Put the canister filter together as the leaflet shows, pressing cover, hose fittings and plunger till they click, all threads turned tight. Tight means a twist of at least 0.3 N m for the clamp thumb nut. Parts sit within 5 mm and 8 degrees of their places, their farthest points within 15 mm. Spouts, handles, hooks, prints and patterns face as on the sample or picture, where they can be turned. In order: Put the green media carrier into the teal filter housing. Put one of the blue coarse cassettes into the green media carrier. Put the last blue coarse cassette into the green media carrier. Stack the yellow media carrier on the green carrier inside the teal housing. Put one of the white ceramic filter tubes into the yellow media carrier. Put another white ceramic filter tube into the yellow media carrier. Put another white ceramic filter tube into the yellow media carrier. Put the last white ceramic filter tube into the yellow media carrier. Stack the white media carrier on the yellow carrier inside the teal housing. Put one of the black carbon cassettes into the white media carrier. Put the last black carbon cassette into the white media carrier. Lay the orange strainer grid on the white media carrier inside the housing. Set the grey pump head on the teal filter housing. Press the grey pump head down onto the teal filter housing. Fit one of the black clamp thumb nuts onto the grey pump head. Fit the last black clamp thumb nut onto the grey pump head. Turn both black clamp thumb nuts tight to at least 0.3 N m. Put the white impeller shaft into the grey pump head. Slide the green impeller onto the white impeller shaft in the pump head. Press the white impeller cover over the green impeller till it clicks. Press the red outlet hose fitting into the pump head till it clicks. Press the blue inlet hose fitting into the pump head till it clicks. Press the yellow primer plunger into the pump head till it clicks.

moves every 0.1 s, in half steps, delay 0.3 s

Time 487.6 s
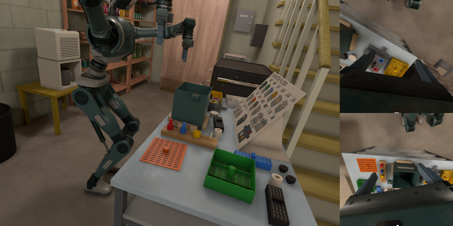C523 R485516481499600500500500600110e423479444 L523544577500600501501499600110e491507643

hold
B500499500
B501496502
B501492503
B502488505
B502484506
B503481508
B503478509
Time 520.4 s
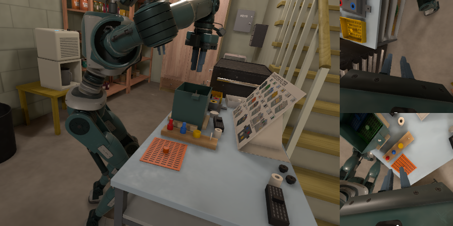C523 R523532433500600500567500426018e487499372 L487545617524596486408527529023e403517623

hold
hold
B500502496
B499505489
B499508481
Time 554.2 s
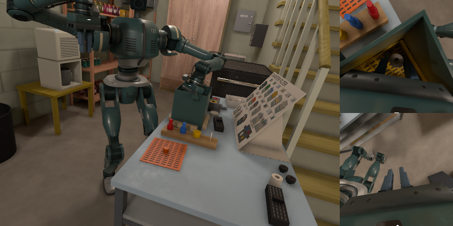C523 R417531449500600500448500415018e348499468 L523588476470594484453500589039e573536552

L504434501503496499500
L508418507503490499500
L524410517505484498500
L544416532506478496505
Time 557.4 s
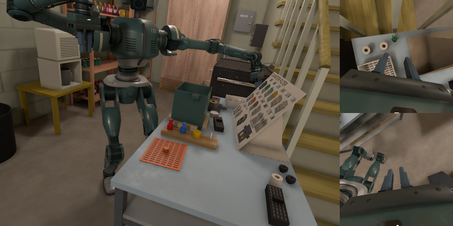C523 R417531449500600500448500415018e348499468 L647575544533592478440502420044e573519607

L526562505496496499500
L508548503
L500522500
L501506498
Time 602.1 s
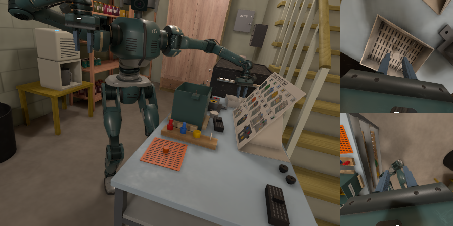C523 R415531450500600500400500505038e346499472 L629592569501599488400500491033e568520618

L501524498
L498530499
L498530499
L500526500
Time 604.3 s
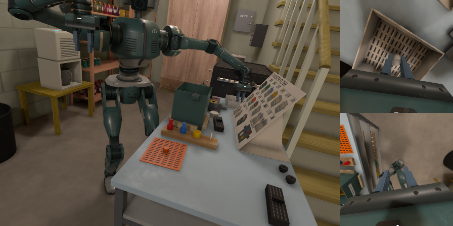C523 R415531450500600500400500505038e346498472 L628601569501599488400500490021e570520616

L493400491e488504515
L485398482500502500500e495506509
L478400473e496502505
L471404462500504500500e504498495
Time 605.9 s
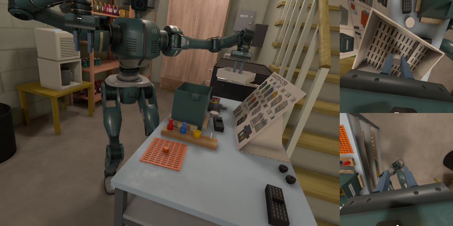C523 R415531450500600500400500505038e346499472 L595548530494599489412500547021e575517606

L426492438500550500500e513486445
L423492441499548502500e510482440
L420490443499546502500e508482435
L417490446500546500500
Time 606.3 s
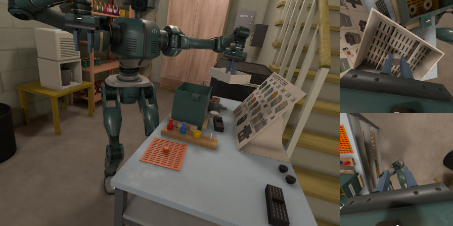C523 R415531450500600500400500505038e346499472 L580547515492599493436500577021e579515593

L415492447500542500500
L410494448500540500500
L411500446500536500500
L413508446499532502500
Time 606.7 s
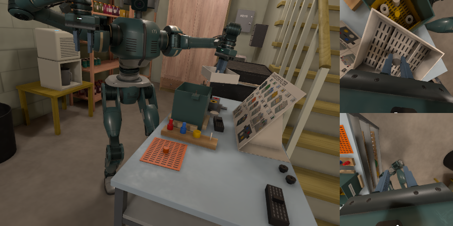C523 R415531450500600500400500505038e346499472 L562545503489599496467500594021e581511579

L418520448499528502500e486494425
L428530456498524499500
L453536471498516499500
L479536486499508502500
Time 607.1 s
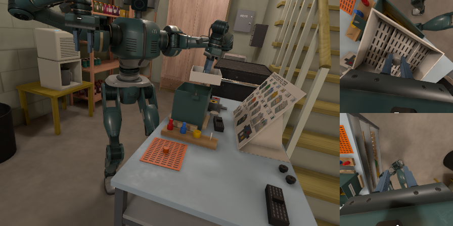C523 R414531450500600500400500505038e346499472 L545546492489599499490500600021e580509561

L495520496499504502500
hold
hold
hold
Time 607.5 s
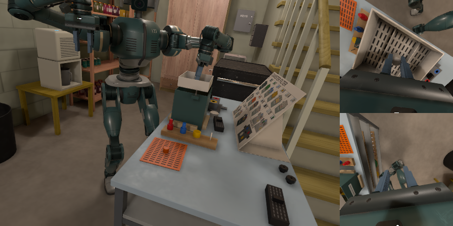C523 R414531450500600500400500505038e346498472 L534553486489599500504500600021e577510551

L500508500
L500520500
L500528500
L500534500
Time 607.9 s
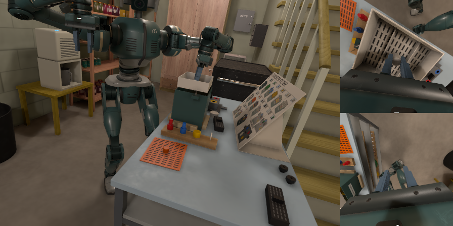C523 R415531450500600500400500505038e346498472 L534554486489599500504500600021e577511551

L500548500
L500562500
L500564500
L500556500
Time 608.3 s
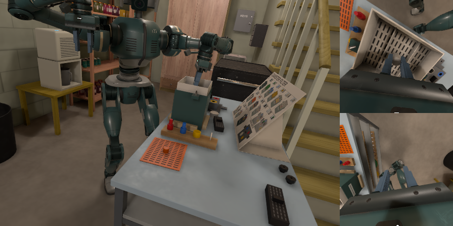C523 R415531450500600500400500505038e346498472 L534561485488599500504500600021e577513551

L501540503
L500524500
L500512500
hold
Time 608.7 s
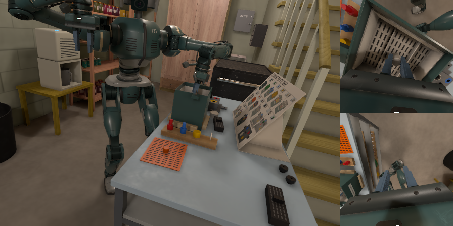C523 R415531450500600500400500505038e346498472 L534574485488599500504500600021e578519551

hold
L500500500500498500510
L500500500500498500507
L500500500500500500500
hold
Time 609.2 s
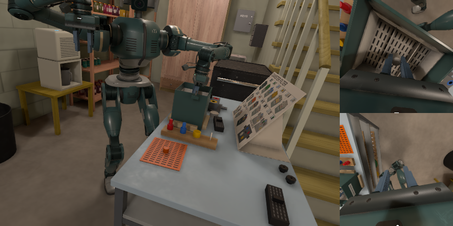C523 R414531450500600500400500505038e346498472 L534576485489599500504500600021e578520551

hold
hold
L500482500e502484501
L502460501
L509438499
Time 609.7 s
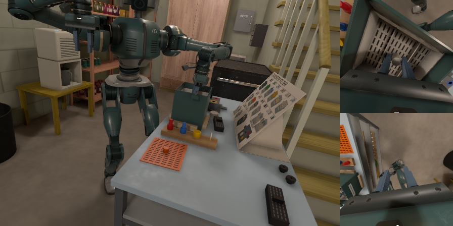C523 R415531450500600500400500505038e346498472 L534576485489599500504500600028e578520551

L522426497
L553432493
L582450490501502503496
L598478485501504504500
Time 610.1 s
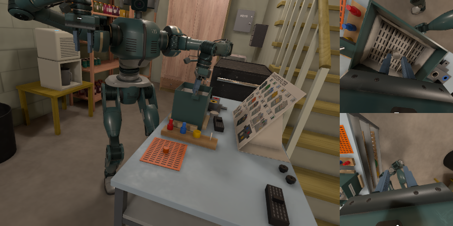C523 R414531450500600500400500505038e346499472 L535569485489599500504500600028e578516551

L601504482500506506500
L592538479502506507500
L577566478502506507500
L557588482500508506500
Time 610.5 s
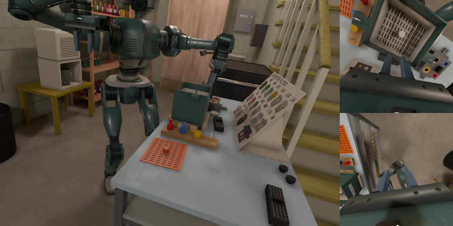C523 R415531450500600500400500505038e346499472 L553558483486599501506500600024e579513555

L539600486500508506500e494536485
L522604491501506504500e493536483
L513598494499504504500e494534487
L505576498
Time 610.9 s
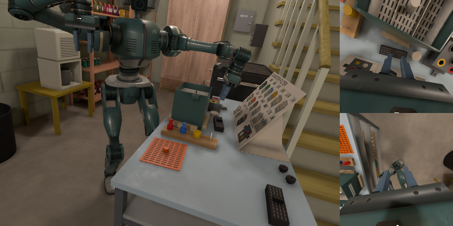C523 R415531450500600500400500505038e346499472 L569573479480598503511500599024e578519553

L502548501499502502500
L499524502
L500508500
hold
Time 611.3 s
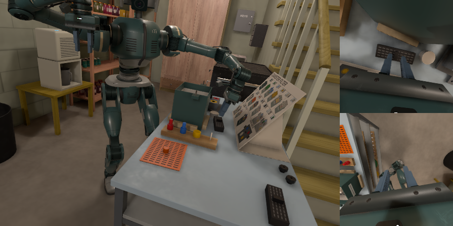C523 R415531450500600500400500505038e346499472 L571591477477597503514500599024e577526550

hold
L500512500
L500526500
L498530499
L498522499
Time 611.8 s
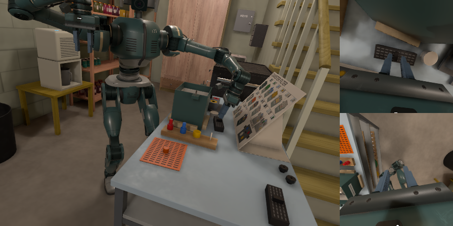C523 R415531450500600500400500505038e346499472 L571593477476597503514500599024e577528550

L500512500
hold
hold
L500498500500500500483
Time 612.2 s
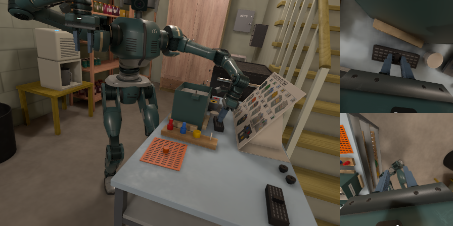C523 R415531450500600500400500505038e346499472 L571599477476597503514500599024e576530549

hold
hold
hold
hold
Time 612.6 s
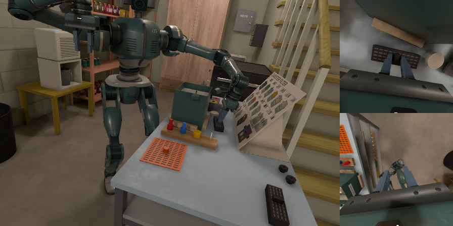C523 R415531450500600500400500505038e346499472 L571599477476597503514500599020e576530549

hold
L500500500500500500495
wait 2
L500482500
L500460500
L498432499
L498412499
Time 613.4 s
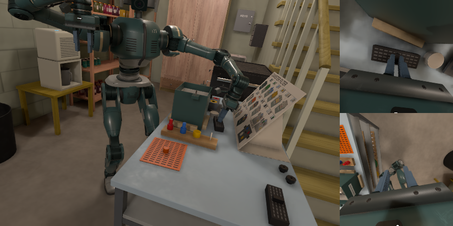C523 R415531450500600500400500505038e346499472 L571599477476597503514500599011e576530549

L500398500
L497392501502498501500
L493392502502486501500
L491394501500472500500
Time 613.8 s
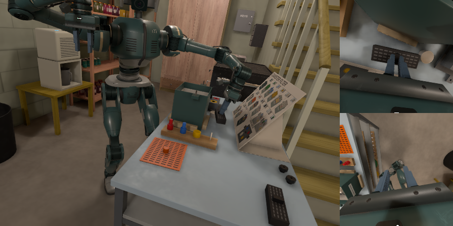C523 R415531450500600500400500505038e346499472 L571588477477597503514500599011e577525551

L489400502500458500500e504456520
L483410505500452500500
L474436508500454500500
L466460512499456502500
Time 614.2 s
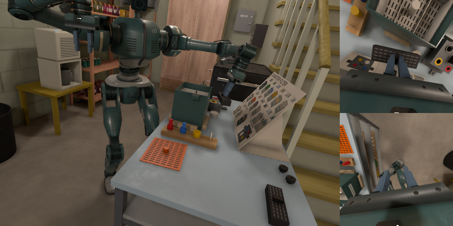C523 R414531450500600500400500505038e346499472 L570562478476597501504500600011e578516552

L453478513499450502500
L440488515500444500500
L430494512500440500500
L427498504499436502500
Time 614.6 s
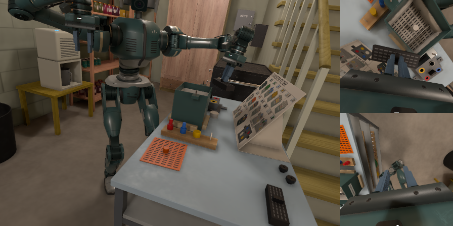C523 R414531450500600500400500505038e346499472 L564547480478597492469500595011e579510558

L424506493501436503500
L422512481501440503500
L425520466500448500500
L434526454500454500500e482488437
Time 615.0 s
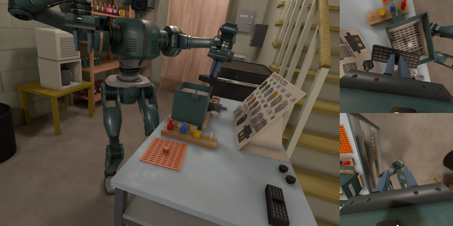C523 R415531450500600500400500505038e346499472 L550545482484597483431501572011e580509562

L451526458500466500500e483492445
L470516471500478500500e487496464
L486508487
hold
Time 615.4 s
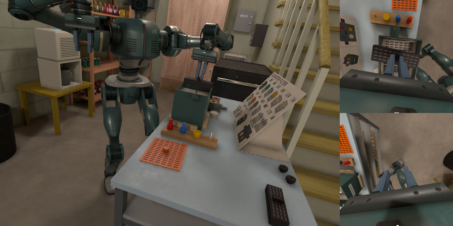C523 R414531450500600500400500505038e346499472 L534550475491597478408501539011e577507552

L500500500
hold
L500504500
L500520500497500501500
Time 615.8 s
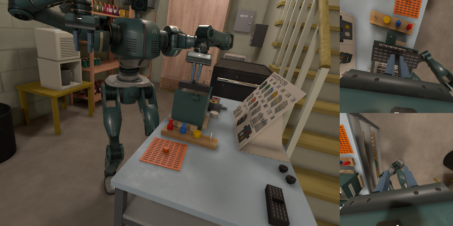C523 R415531450500600500400500505038e346499472 L530552471494597477405501530011e575507546

L502538501
L502544501497502501500
L500540500
L500532500
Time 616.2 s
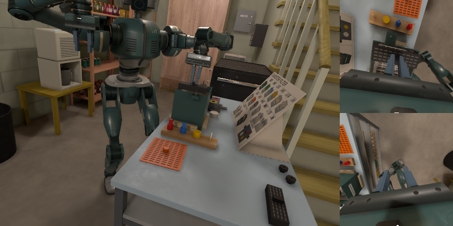C523 R414531450500600500400500505038e346499472 L530555471493597476405501530011e575508547

L500528500
L500530500
L500536500
L500532500
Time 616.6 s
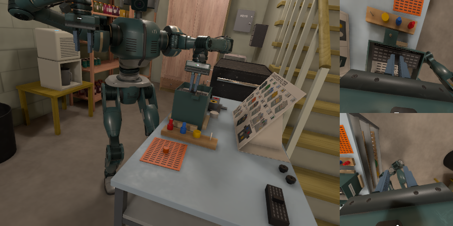C523 R415531450500600500400500505038e346499472 L530563471493597475405500531011e576512547

L500526500
L500522500
L500520500
L500512500
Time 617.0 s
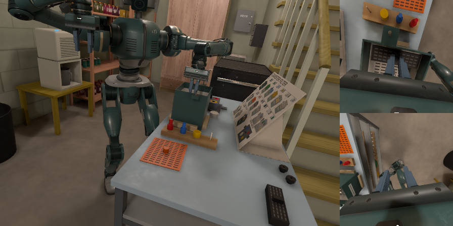C523 R415531450500600500400500505038e346499472 L530570471493597476405500531011e576515547

L500504500
hold
hold
L500502500500500500510
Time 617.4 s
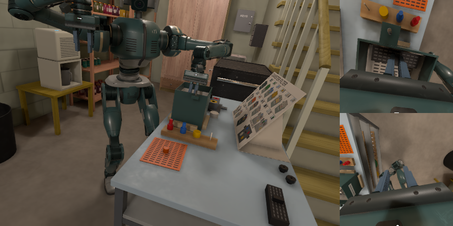C523 R414531450500600500400500505038e346499472 L530574471493597475405501531011e576517547

L500502500500500500507
hold
hold
hold
hold
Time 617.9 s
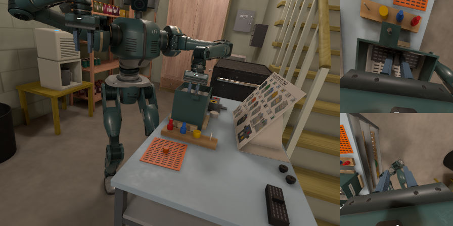C523 R415531450500600500400500505038e346499472 L530574471493597476405501531018e576517547

R498510482500500500486 L500482500
R496522463 L501464503
R496536439 L509456516500498500500e507474522
R495546424 L520454534502496501500
R493552417 L527448550502492501500
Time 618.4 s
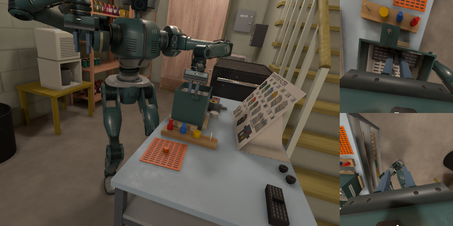C523 R414533448500600500400500505029e346499472 L530571471492597475405500531018e576516547

R494556413 L532442560504490501500
R492556413 L536438566503488503500
R492556413496500499500 L538440568505486504500
R493556411490498499500 L535440569506484502500
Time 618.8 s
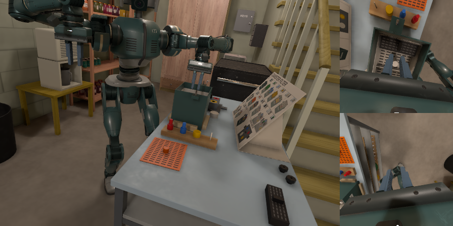C523 R413543431500600501400500505024e349501469 L535560480493597476404500527018e578511555

R495556411485494499500 L536440567506484502500
R493552415482494498500e520506484 L538440568505486504500
R495548422480494497500 L537442570503486503500
R496534439484494499500 L534448567504490501500
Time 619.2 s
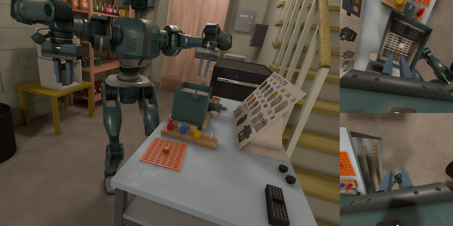C523 R412555412500600497400501504024e354502463 L542547494494597478401497516018e581509570

R497524461488496498500 L530454559504492501500
R499512478 L523466544
R500504494 L515478531
L507490515
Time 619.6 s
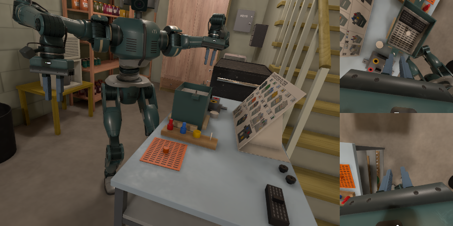C523 R410565397502599486400502499024e358504460 L550535509494598479400495507018e580509585

hold
hold
hold
hold
